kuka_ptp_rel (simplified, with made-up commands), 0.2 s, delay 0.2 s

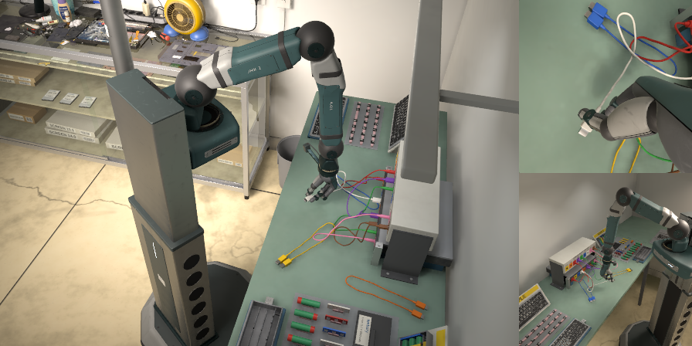R joints 41 59 114 6 -28, 325 -233 58, -58 13 -80, 78 -18 -60, 0, tips 46 46 118, 20 47 121, 5 40 64. Torso joints 838. Base. Camera -527 -981 1255, 46 56 -69, 77 -63 0

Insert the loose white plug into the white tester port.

PTP_REL {A1 -0.98, A2 -6.32, A3 2.47, A4 3.98, A5 -12.18}
